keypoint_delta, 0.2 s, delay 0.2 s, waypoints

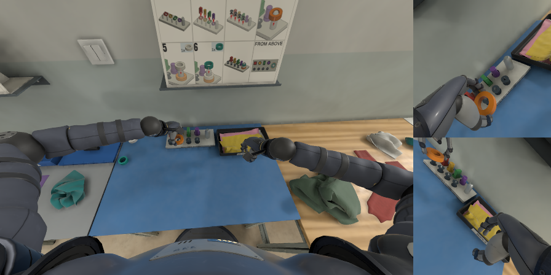R 188 550 328, 0 100 0, -28 0 96, 39, tips 15 20 125, 24 74 126, 6 74 126, -10 40 66, -21 39 59. L -147 555 428, 8 100 -2, -21 0 -98, 51, tips 15 -13 124, 24 -78 125, 6 -79 125, -10 -43 56, -22 -42 50. Base. Head 0 52. Camera 658, 0 79 62, 100 0 0

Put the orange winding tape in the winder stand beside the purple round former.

R499500500503499495498499503t500500500l500500500 L561490529502500516494500488t502485498i498507499m500507498r500500500l500500500 B500500500 E500500
